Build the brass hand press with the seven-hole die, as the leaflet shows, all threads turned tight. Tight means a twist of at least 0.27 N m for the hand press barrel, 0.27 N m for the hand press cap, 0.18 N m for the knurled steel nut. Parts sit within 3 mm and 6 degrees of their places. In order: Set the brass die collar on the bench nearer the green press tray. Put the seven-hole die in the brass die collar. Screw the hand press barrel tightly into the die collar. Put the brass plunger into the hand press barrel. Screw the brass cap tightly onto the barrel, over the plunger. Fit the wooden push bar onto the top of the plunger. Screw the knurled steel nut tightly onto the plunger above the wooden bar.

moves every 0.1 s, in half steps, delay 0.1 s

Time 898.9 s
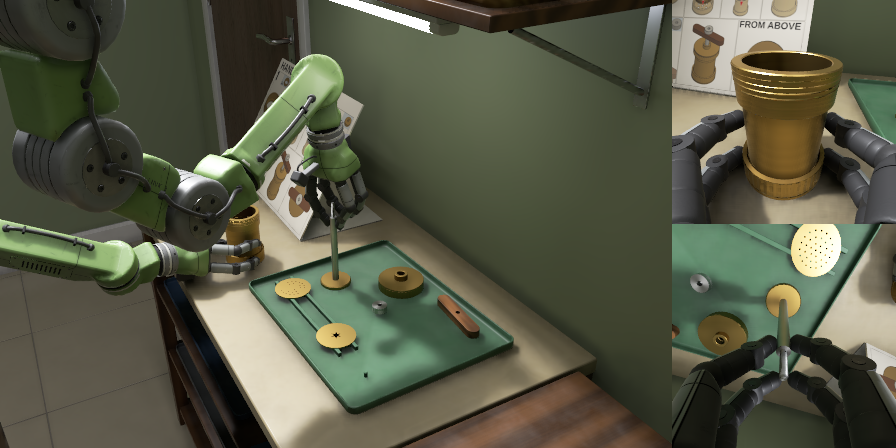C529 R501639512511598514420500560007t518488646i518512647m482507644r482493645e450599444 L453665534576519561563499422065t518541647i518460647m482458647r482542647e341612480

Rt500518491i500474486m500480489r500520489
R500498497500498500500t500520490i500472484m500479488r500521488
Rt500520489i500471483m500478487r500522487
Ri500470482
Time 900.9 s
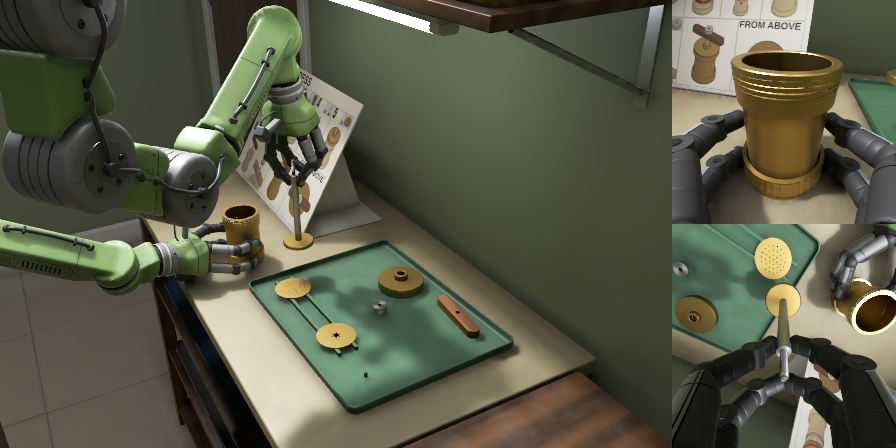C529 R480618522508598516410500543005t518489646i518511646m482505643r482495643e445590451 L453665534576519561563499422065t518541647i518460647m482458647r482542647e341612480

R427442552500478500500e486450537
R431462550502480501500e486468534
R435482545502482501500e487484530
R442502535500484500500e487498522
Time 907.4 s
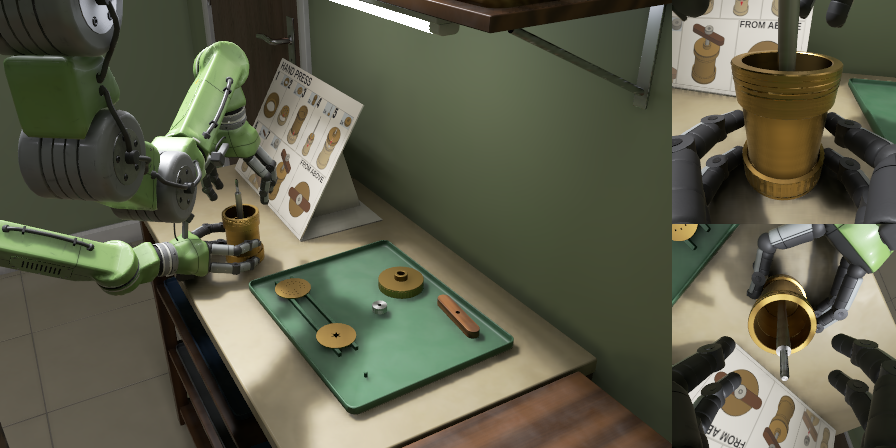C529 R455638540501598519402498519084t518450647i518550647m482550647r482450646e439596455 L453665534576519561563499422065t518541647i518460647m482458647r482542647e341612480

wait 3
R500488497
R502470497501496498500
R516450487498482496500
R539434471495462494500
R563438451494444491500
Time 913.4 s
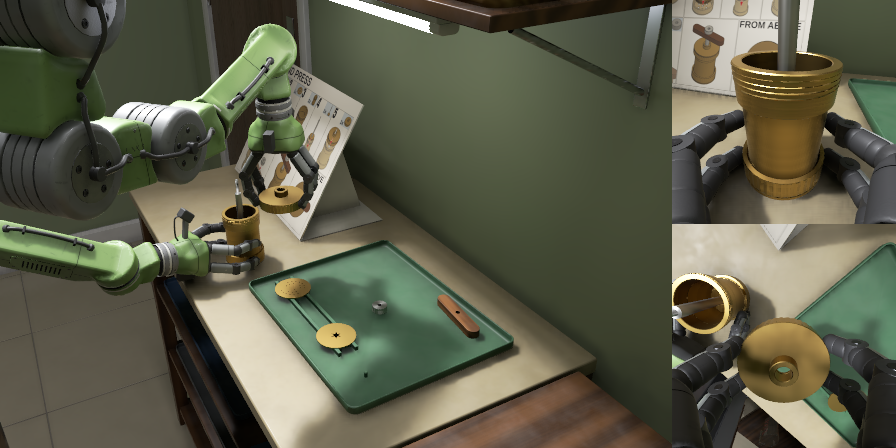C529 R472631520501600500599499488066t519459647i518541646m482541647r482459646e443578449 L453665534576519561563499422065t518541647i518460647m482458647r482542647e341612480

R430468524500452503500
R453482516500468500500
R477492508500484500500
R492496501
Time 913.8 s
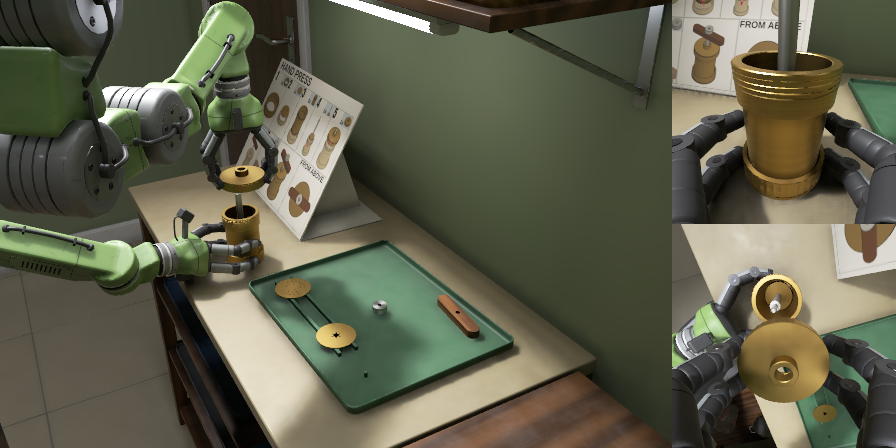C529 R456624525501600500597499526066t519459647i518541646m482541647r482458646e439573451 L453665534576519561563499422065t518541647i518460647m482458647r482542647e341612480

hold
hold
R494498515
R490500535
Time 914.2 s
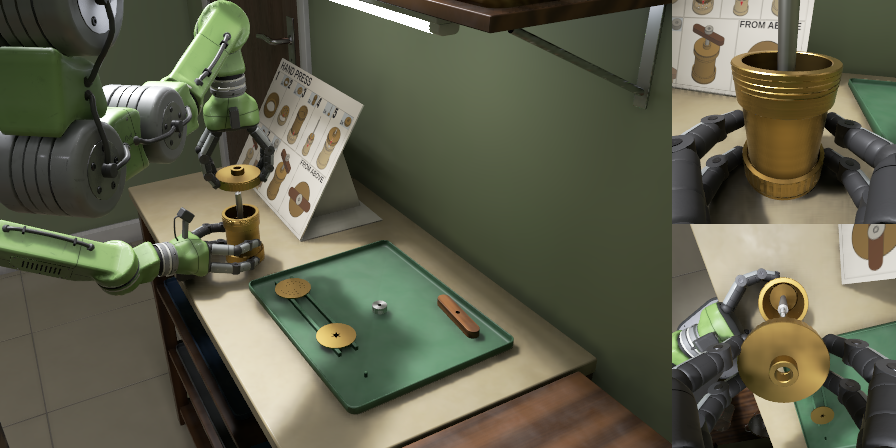C529 R456624526500600500596500526066t519459647i518541646m482541647r482459646e439573452 L453665534576519561563499422065t518541647i518460647m482458647r482542647e341612480

R489508544
R489516541
R490528525502500501500
R495538511
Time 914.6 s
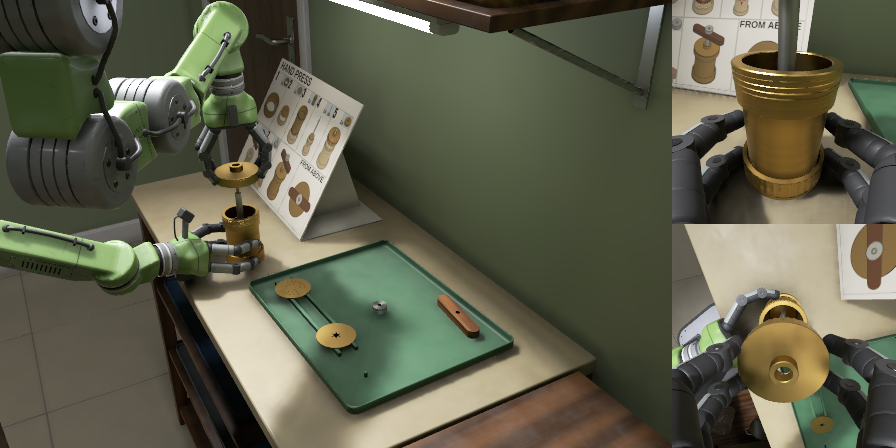C529 R454626535500600500596500526066t519459647i518541646m482541647r482459646e439573460 L453665534576520561563499422065t518541647i518460647m482458647r482542647e341612480

R498540499
R500536497
R500528497
R500518497
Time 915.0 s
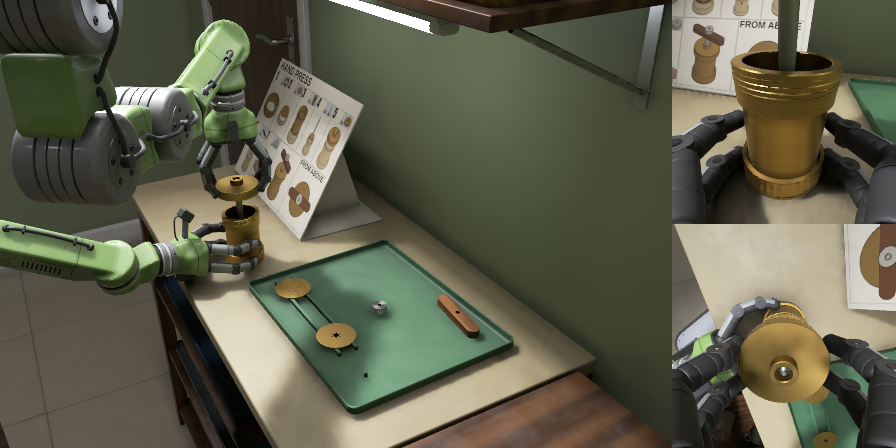C529 R454635535500600500596500526066t519459647i518541646m482541647r482459646e439577460 L453665534576519561563499422065t518541647i518460647m482458647r482542647e341612480

R500512497
R500512497
R500508497
hold
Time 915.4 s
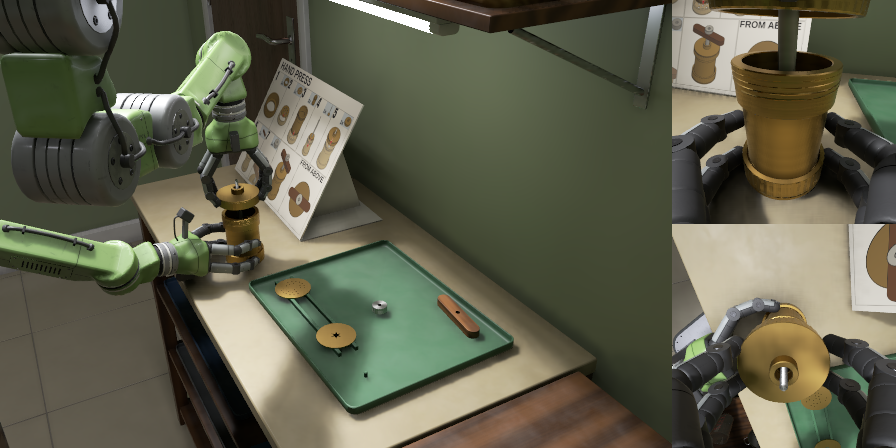C529 R454638535500600500596500526066t519459647i518541646m482541647r482459646e439579459 L453665534576519561563499422065t518541647i518460647m482458647r482542647e341612480

hold
R500510497
R500524497
R500526497
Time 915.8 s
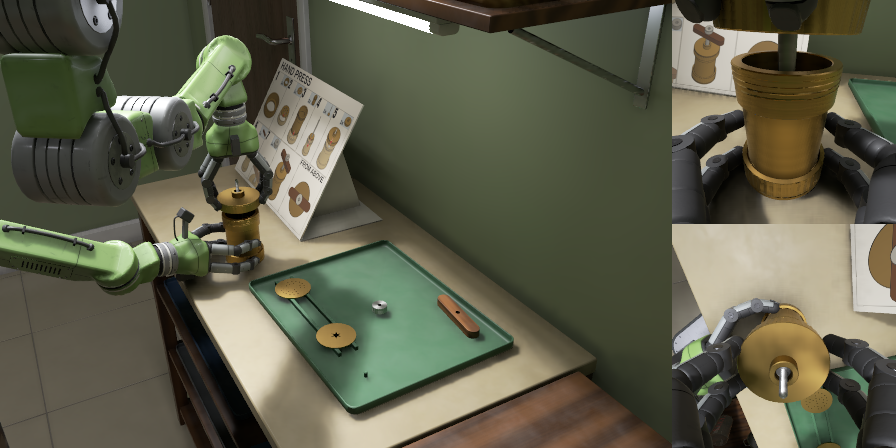C529 R454641535500600500596500526066t519459647i518541646m482541647r482459646e439580459 L453665534576519561563499422065t518541647i518460647m482458647r482542647e341612480

R500518500
R500514500
R498512499
hold
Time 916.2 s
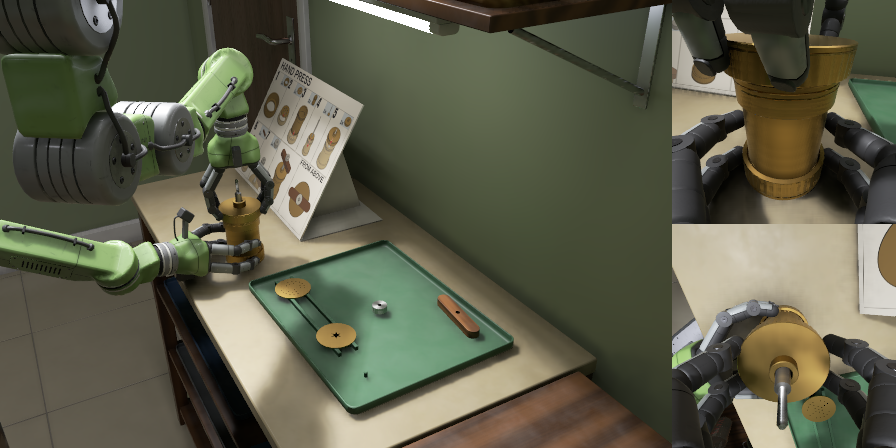C529 R454645535500600500596500526066t519459647i518541646m482541646r482458646e439581459 L453665534576519561563499422065t518541647i518460647m482458647r482542647e341612480

hold
hold
R498502499500516500500 Lt500497500i500503500m500521497r500479497
R500502497500536500500i501468492m501467492r501535491 Lt500492500i500505500m500506500r500494500
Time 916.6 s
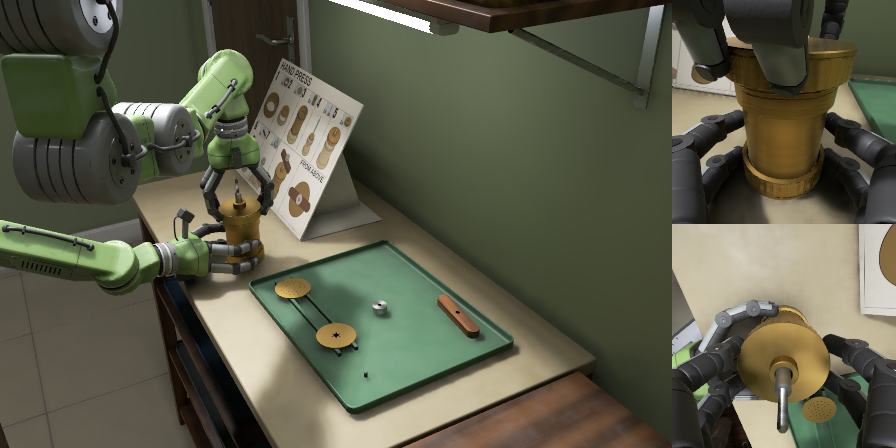C529 R454645535500600500597500523066t519459647i518541646m482541646r482458646e439581459 L453665534576519561563499422064t518540647i518460647m482457647r482542647e341612480

R500502497500558500500i501468492m501467492r501535491 Lt500494500i500505500m500502500r500498500
R500502497500576500500i501468492m501467492r501535491 Lt500499500i500502500
R500502497500594500500i501468492m501467492r501535491 Lt500493498i500512498m500514498r500487498
R500502497500606500500i501468492m501467492r501535491 Lt500486497i500522495m500525496r500476496
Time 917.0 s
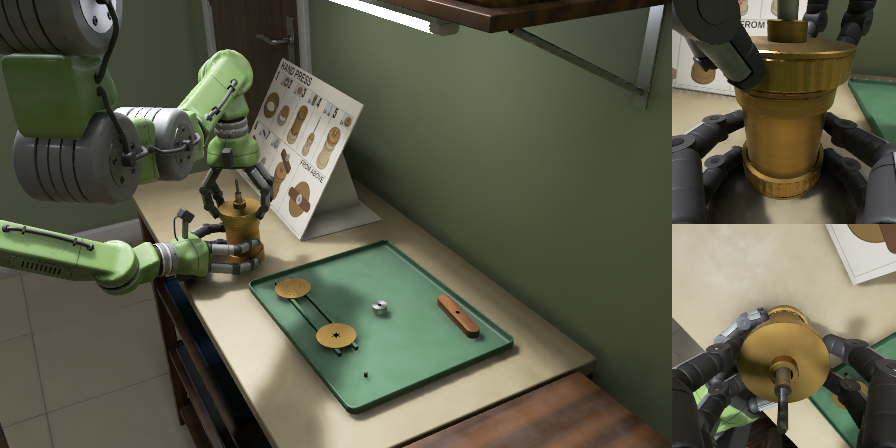C529 R454645535500600501596500471066t519459647i518541646m482541646r482459646e439584459 L453665534577519561563499422060t518538647i518461647m482456647r482543647e341612480

R500502497500612500500i501468492m501467492r501535491 Lt500482496i500528493m500531494r500470494
R500502497500614500500i501468492m501467492r501535491
R500502497500616500500i501468492m501467492r501535491 Li500526494
R501502498500616500500i501468492m501467492r501535491
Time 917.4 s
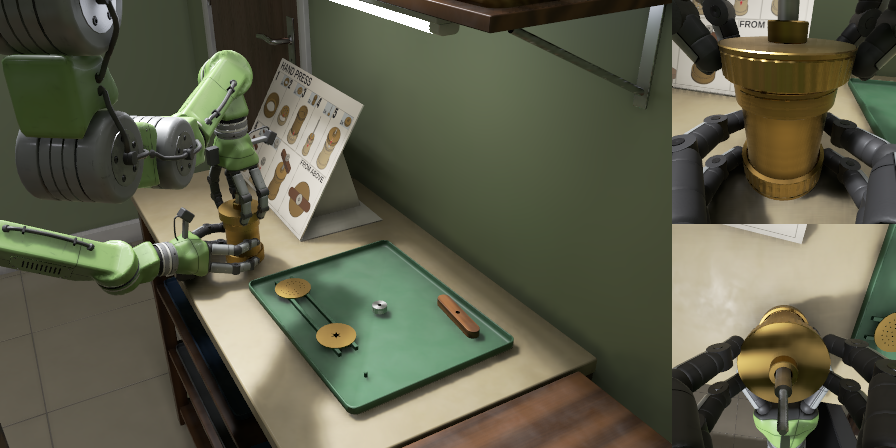C529 R454645535500600500545500411066t519459647i518541646m482541646r482459646e439587459 L453665534577520561563499422058t518537647i518463646m482457646r482542646e341612480

R500502497500614500500i501468492m501467492r501535491
R500502497500612500500i501468492m501467492r501535491
R500502497500614500500i501468492m501467492r501535491
R500502497500614500500i502468492m502467492r501535491
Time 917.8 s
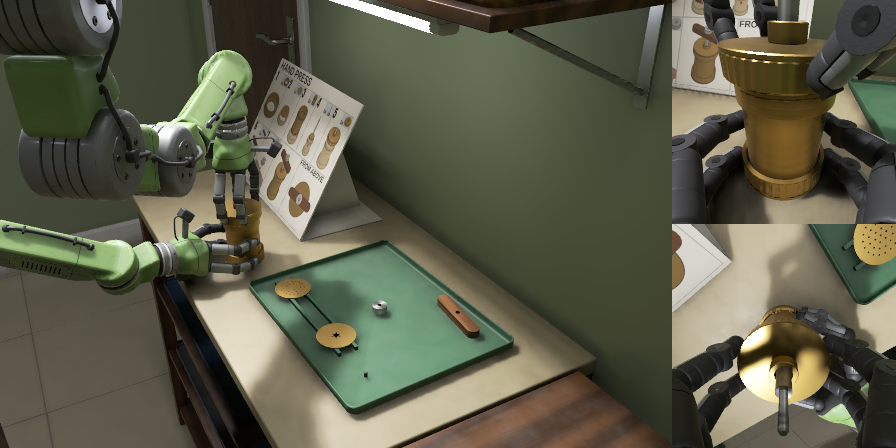C529 R454645535500600500466500406066t519459647i518541646m482541646r482459646e439590459 L453665534577520561563499422058t518537647i518463646m482457646r482542646e341612480

R500502497500614500500i502468492m502467492r502535491
R500502497500614500500i502468492m502467492r502535491
R500502497500614500500i502468492m502467492r502535491
R500502497500614500500i502468492m502467492r502535491
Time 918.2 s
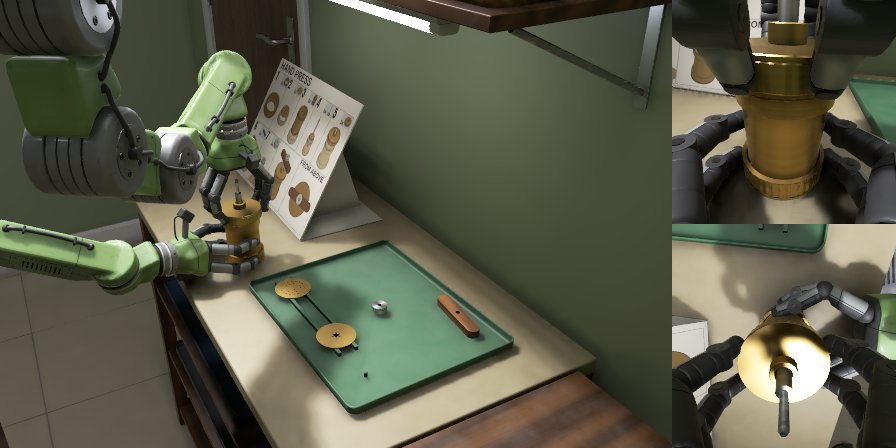C529 R454646535500600500408500461066t519459647i518541646m482541646r482459646e439592460 L453665534577520561563499422058t518537647i518463646m482457646r482542646e341612480

R500502497500614500500i502468492m502467492r502535491
R500502497500614500500i502468492m502467492r502535491
R500502497502614501500i502468492m502467492r502535491
R500502497502614501500i502468492m502467492r502535491
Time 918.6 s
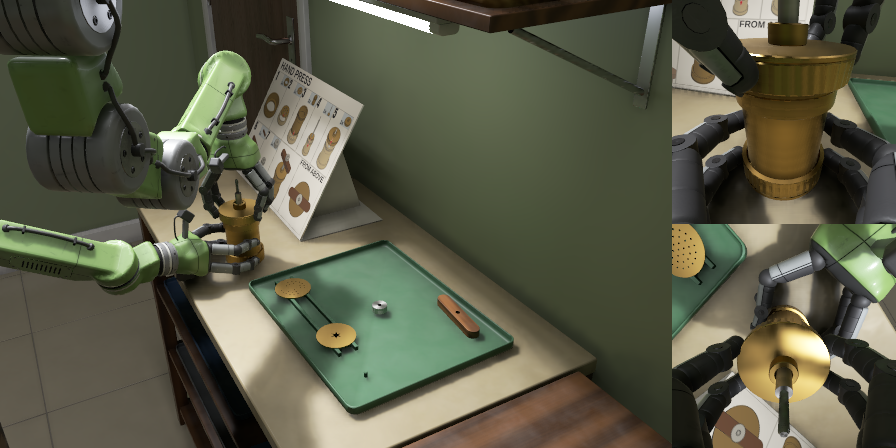C529 R454646535500600501409500541066t519459647i518541646m482541646r482459646e439595460 L453665534577520561563499422058t518537647i518463646m482457646r482542646e341612480

R500502497499614502500i502468492m502467492r502535491
R500502497499612502500i502468492m502467492r502535491
R500502497500614500500i502468492m502467492r502535491
R501502496500614500500i502468492m502467492r502535491
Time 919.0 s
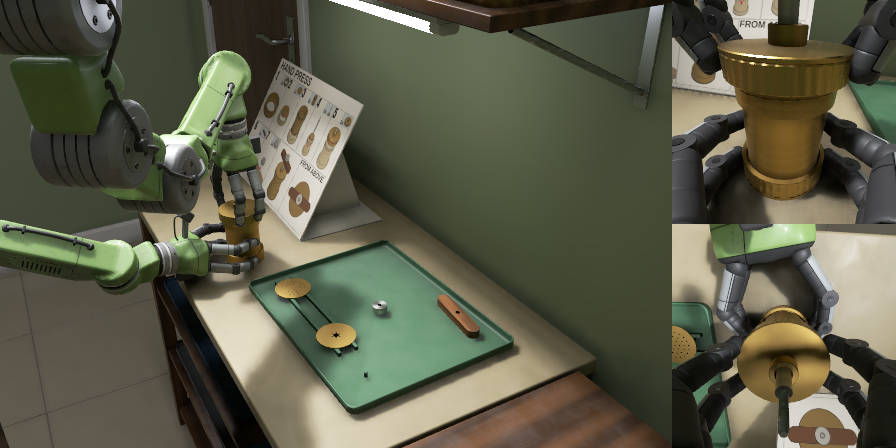C529 R453646535500600500467500594066t519459647i518541646m482541646r482459646e439596460 L453665534577520561563499422058t518537647i518463646m482457646r482542646e341612480

R501502496502614501500i502468492m502467492r502535491
R500502497502610501500i502468492m502467492r502535491
R500502497500596500500i502468492m502467492r502535491
R500502497500576500500i502468492m502467492r502535491
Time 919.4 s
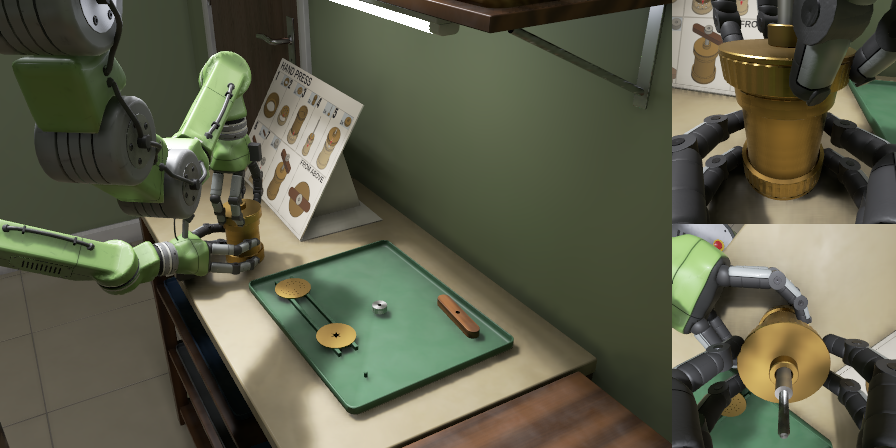C529 R454646535500600500542500591066t519459647i518541646m482541646r482459646e439598461 L453665534577520561563499422058t518537647i518463647m482457646r482542646e341612480

R500502497500544500500i502468492m502467492r502535491
Ri502468492m502467492r502535491
Ri502468492m502467492r502535491
Ri502468492m502467492r502535491
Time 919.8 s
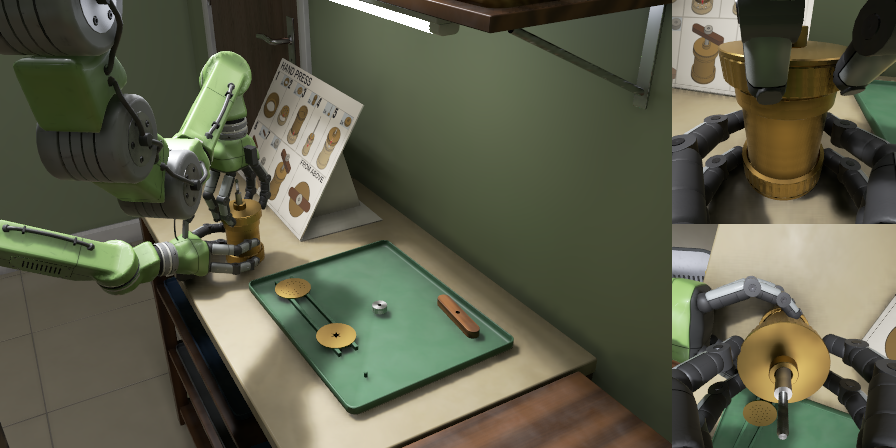C529 R454646535500600500559500581067t519458646i518541646m482542646r482458646e440598461 L453665534577520561563499422058t518537647i518463646m482457646r482542646e341612480

R500502497t499515498i502475495m502475495r502527495
R500500497t500505499i501491499m501491499r501509499
R500498497t500499500i500501500m500501500r500499500
Rt500499500i500501500m500501500r500499500
R500498497500496500500t500498500i500501500m500501500r500499500
R500498497500488500500t500498500i500502500m500502500r500498500
R500498497502474501500t500495500i500505500m500504500r500496500
R500498497502448501500i500505500m500505500r500496500
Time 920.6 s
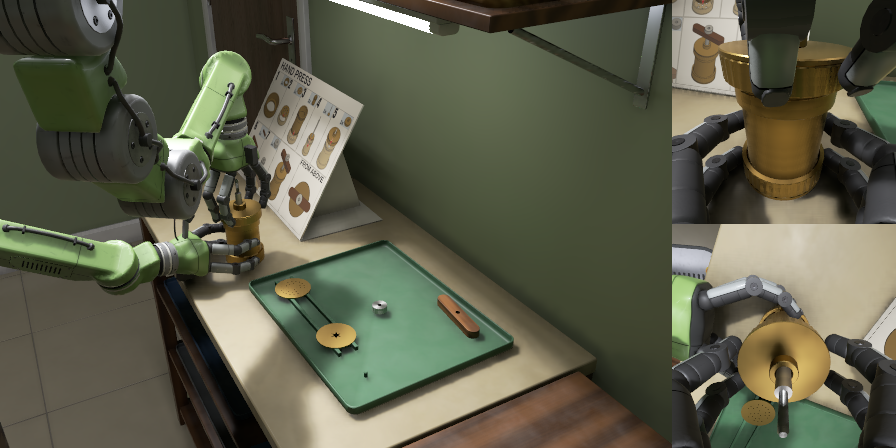C529 R454646535500600500554500584073t519456646i518544646m482544646r482455646e440598461 L453665534576520561563499422058t518537647i518463646m482457646r482542646e341612480

R500498497500422500500t500498500i500503500m500503500e500488497 Le500500500
R500498497500404500500m500501500r500499500
R500500497501396498500
R501500498501392498500
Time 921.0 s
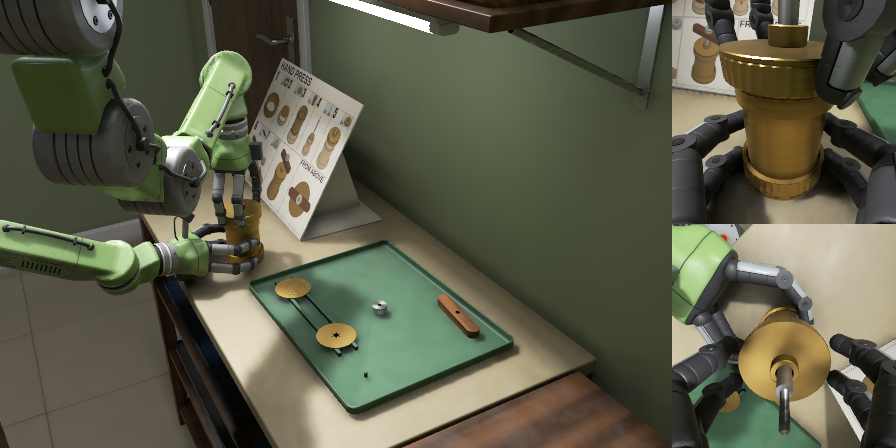C529 R454646535500600500499500600079t519452646i518548646m482548646r482452646e439596460 L453665534576520561563499422058t518537647i518463646m482457646r482542646e341612480

R500500500500392500500t499500500
R498498499500392500500
R500498497500392500500
R500498497500392500500
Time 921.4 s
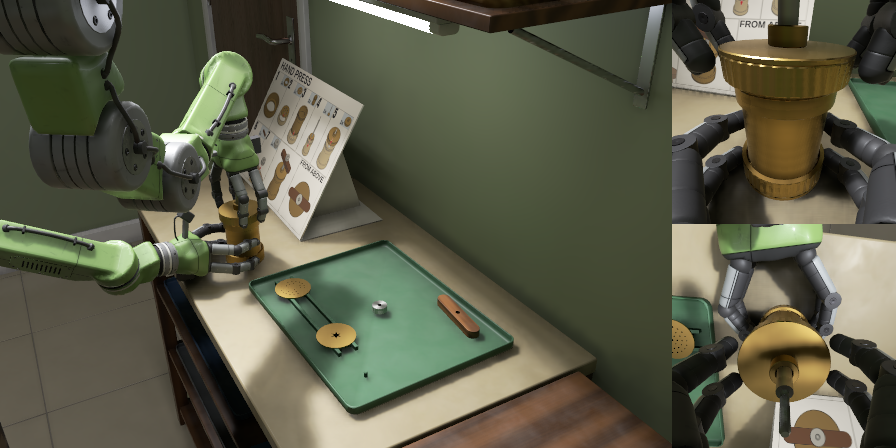C529 R454646535500600500429500570079t518453646i518548646m482548646r482452646e439594460 L453665534576520561563499422058t518537647i518463646m482457646r482542646e341612480

R500500497500392500500
R498498499501390498500
R500498497501390498500
R500498497500392500500
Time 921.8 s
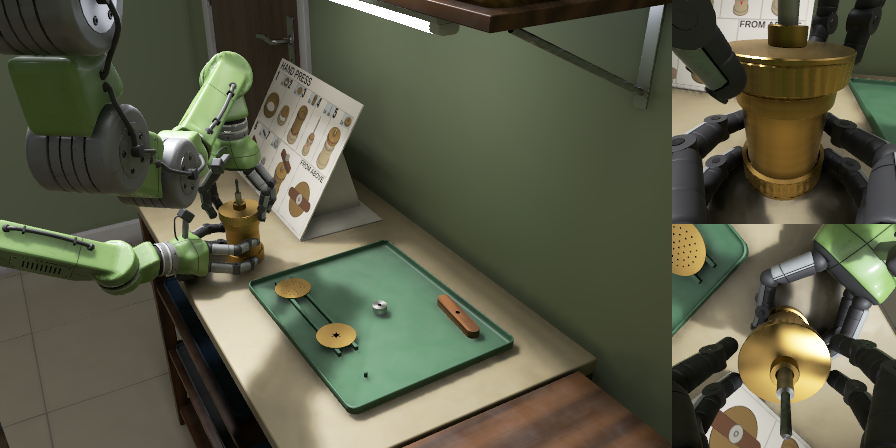C529 R454646535500600500400500499079t518453646i518548646m482548646r482452646e439593460 L453665534576520561563499422058t518537647i518463646m482457646r482542646e341612480

R501498498500392500500
R500500500500392500500
R498500499500392500500
R500498497500392500500
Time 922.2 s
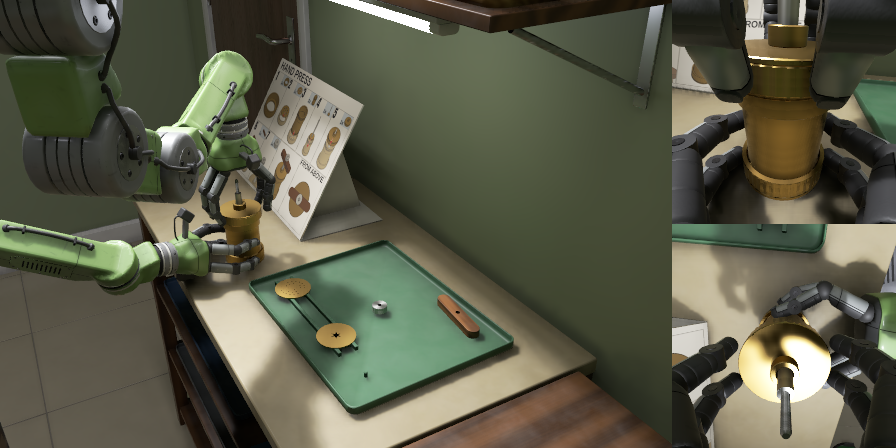C529 R454646535500600500423500436079t518453646i518548646m482548646r482452646e439591460 L453665534576520561563499422058t518537647i518463646m482457646r482542646e341612480

R500498497501392498500
R500498497503392500500e500482497 Le500500500
R498500499500392500500
R500498497500392500500
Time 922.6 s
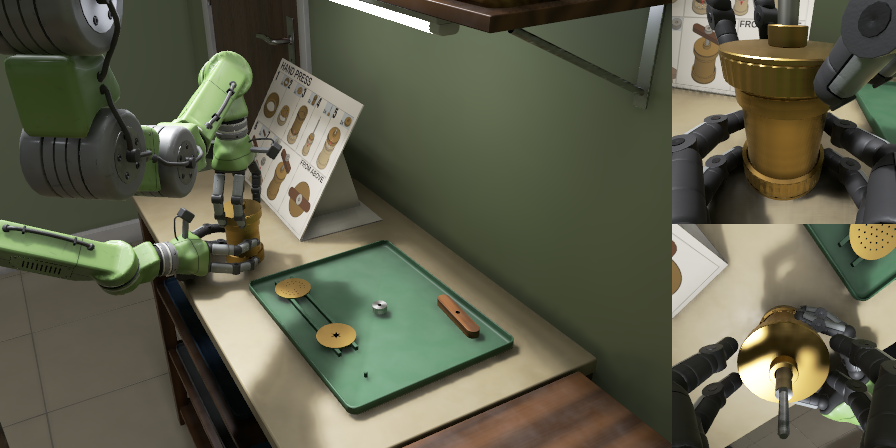C529 R454646535500600500500500400079t518453646i518548646m482548646r482452646e439587459 L453665534576520561563499422058t518537647i518463646m482457646r482542646e341612480

R500498497500390500500
R500498497500392500500
R500498500500392500500
R498500499502392501500
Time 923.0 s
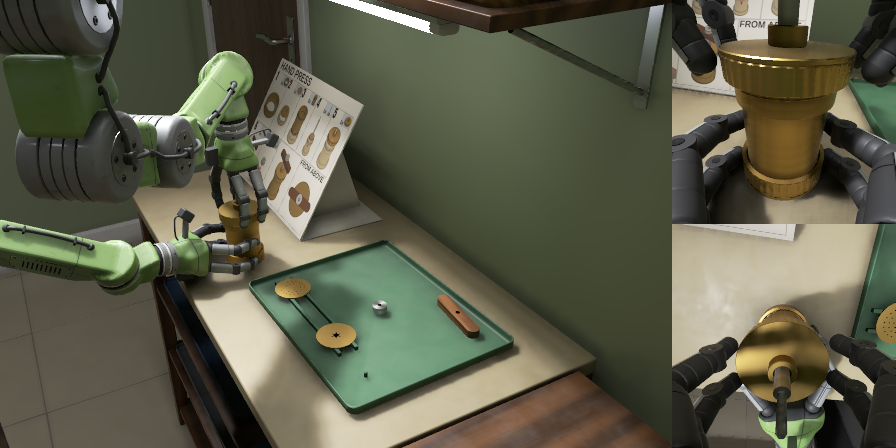C529 R454646535500600500571500429079t518453646i518548646m482548646r482452646e439584459 L453665534576520561563499422058t518537647i518463646m482457646r482542646e341612480

R500498497502390501500
R500498497501392498500
R501498498501394498500
R498500499500408500500
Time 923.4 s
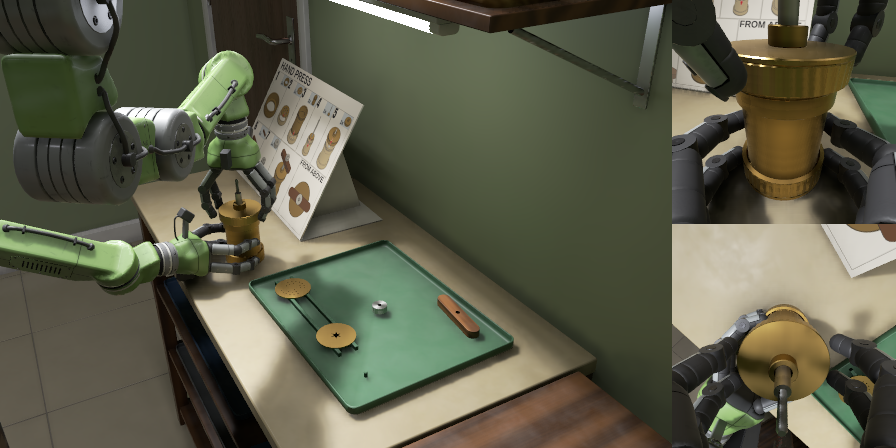C529 R454646535500600500600500500079t518453646i518548646m482548646r482452646e439582459 L453665534576520561563499422058t518537647i518463646m482457646r482542646e341612480

R500500497500426500500
R498498499500458500500
R500498497500484500500
hold
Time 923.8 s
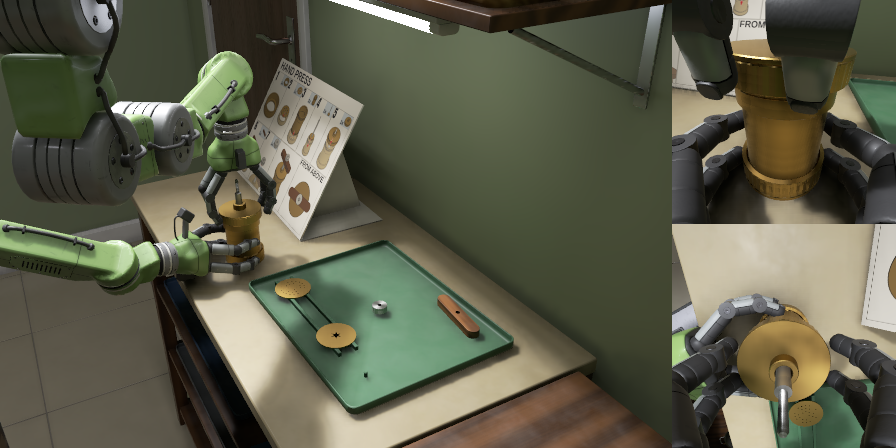C529 R454646535500600500590500543079t518453646i518548646m482548646r482452646e439581459 L453665534576520561563499422058t518537647i518463646m482457646r482542646e341612480

hold
Rt500502500i500497500m500497500r500504500
R500500500t500508500i500491500m500491500r500509500
Rt500503500i500498500m500498500r500502500
R498500499500502500500t500506500i500490500m500490500r500510500
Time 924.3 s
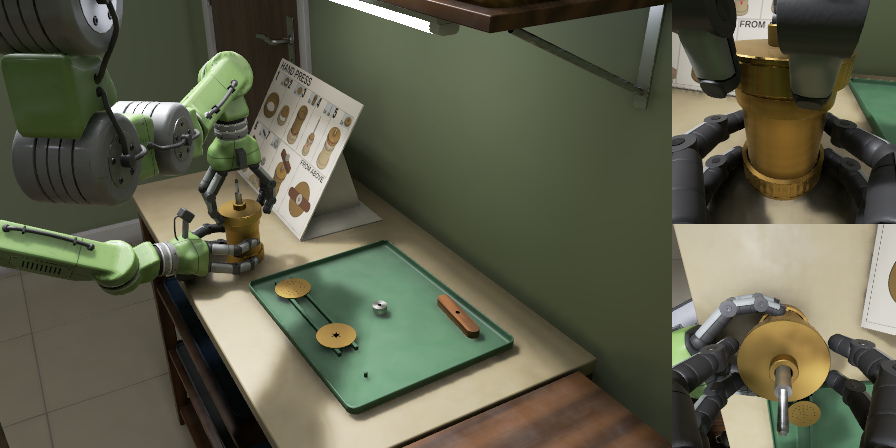C529 R454646535500600500590500543071t518456647i518543646m482543646r482457646e439581459 L453665534576520561563499422058t518537647i518463646m482457646r482542646e341612480

R498500499500508500500t500514498i500479497m500479497r500522497
R498500499500516500500t500524496i500466493m500466493r500535493
R500502500500536500500t500523496i500466492m500466492r500535492
R500502500500558500500m500467492r500534492
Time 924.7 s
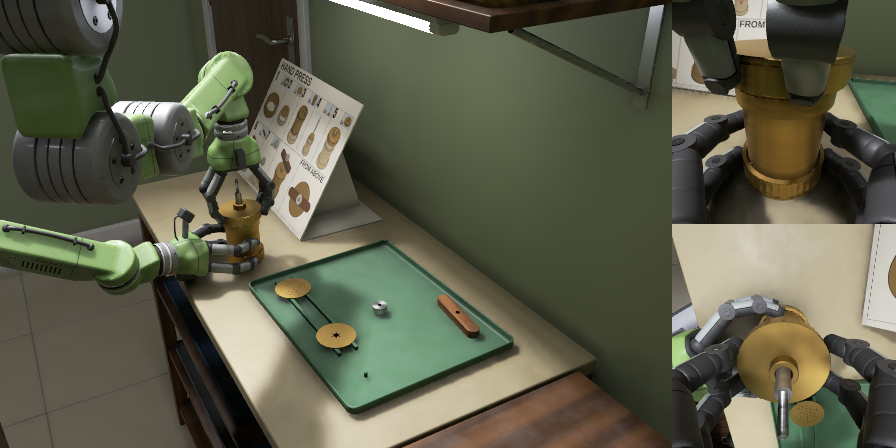C529 R454646535500600500594500535067t518458646i518541646m482541646r482459646e439581460 L453665534576520561563499422058t518537647i518463646m482457646r482542646e341612480

R498502499500584500500
R500504500501602498500
R500504500500610500500
R500504500500612500500
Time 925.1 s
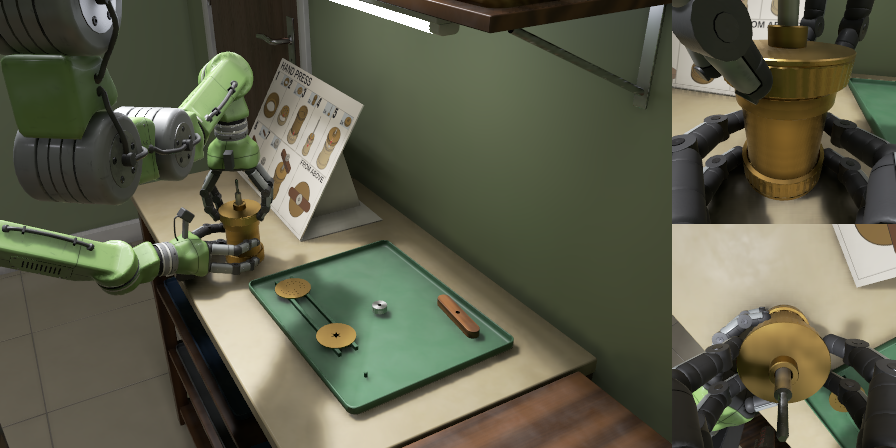C529 R454646535500600500599500484066t518459646i518541646m482541646r482459646e439583459 L453665534577520561563499422058t518537647i518463647m482457646r482542646e341612480

R500504500500614500500
R500504500500614500500
R500504500500612500500
R500504500500612500500
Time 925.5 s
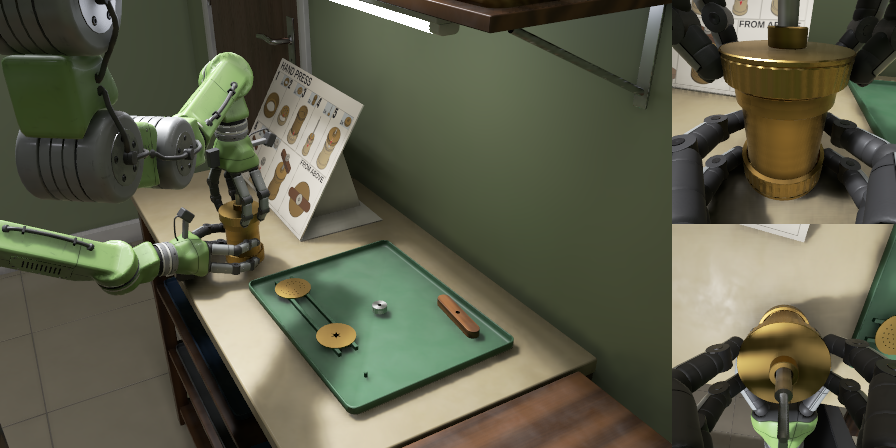C529 R454646535500600500557500418066t518459646i518541646m482541646r482459646e439586460 L453665534577520561563499422058t518537647i518463647m482457646r482542646e341612480

R500504500500612500500
R500504500500612500500
R500504500500614500500
R501504498500612500500
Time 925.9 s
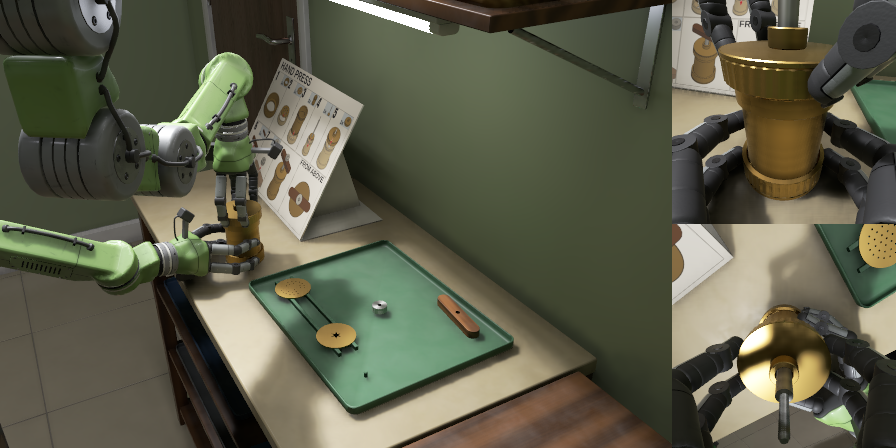C529 R454646535500600500480500402066t518459646i518541646m482541646r482459646e439589460 L453665534577520561563499422058t518537647i518463647m482457646r482542646e341612480

R501504498500612500500
R501504498500612500500
R501504498500614500500
R501504498500614500500
